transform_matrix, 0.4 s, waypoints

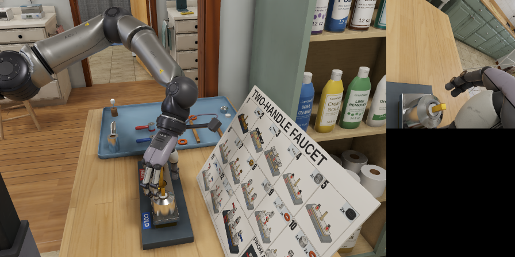R -195 -482 998, -3 0 -100, -71 70 2, 62, tips 13 0 105, 20 74 106, 5 74 106, -9 35 50. Base. Camera -715 -449 1438, 85 -16 -50, -19 -98 -1
matrix: -0.702 -0.712 -0.027 -0.195 -0.712 0.702 -0.003 -0.482 0.022 0.017 -1.000 0.998; gripper: 0.062; thumb: 0.013 0.000 0.105; index: 0.020 0.074 0.106; middle: 0.005 0.074 0.106; ring: -0.009 0.035 0.050
base: 0.000 0.000 0.000

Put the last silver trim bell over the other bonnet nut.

matrix: -0.353 -0.935 -0.015 -0.111 -0.936 0.353 -0.005 -0.551 0.010 0.012 -1.000 1.032; gripper: 0.063; thumb: 0.013 0.002 0.105; index: 0.020 0.077 0.106; middle: 0.005 0.077 0.105; ring: -0.009 0.034 0.055
